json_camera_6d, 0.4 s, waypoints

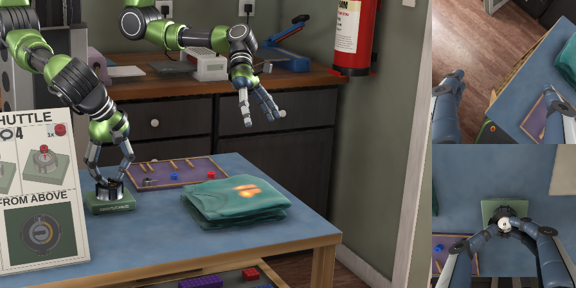R -236 72 1524, -3 95 32, -88 12 -45, 18, tips 0 -18 146, 12 17 147, -12 17 147. L 120 -69 1822, 38 92 -6, -52 16 -84, 126, tips 0 75 145, 12 -74 147, -12 -74 147. Base. Camera 1497, 3 -95 -32
{"right": {"position": [-0.236, 0.072, 1.524], "rotation": [0.467, 0.292, -0.834, -0.884, 0.124, -0.452], "gripper": 0.018, "thumb": [0.000, -0.018, 0.146], "index": [0.012, 0.017, 0.147], "middle": [-0.012, 0.017, 0.147]}, "left": {"position": [0.120, -0.069, 1.822], "rotation": [0.766, -0.349, -0.539, -0.519, 0.157, -0.840], "gripper": 0.126, "thumb": [0.000, 0.075, 0.145], "index": [0.012, -0.074, 0.147], "middle": [-0.012, -0.074, 0.147]}, "base": [0.000, 0.000, 0.000]}

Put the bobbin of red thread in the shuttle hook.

{"right": {"position": [-0.236, 0.060, 1.520], "rotation": [0.468, 0.303, -0.830, -0.883, 0.118, -0.455], "gripper": 0.017, "thumb": [0.000, -0.018, 0.145], "index": [0.012, 0.017, 0.147], "middle": [-0.012, 0.017, 0.147]}, "left": {"position": [0.120, -0.069, 1.822], "rotation": [0.766, -0.340, -0.545, -0.524, 0.161, -0.836], "gripper": 0.126, "thumb": [0.000, 0.075, 0.145], "index": [0.012, -0.074, 0.147], "middle": [-0.012, -0.074, 0.147]}, "base": [0.000, 0.000, 0.000]}
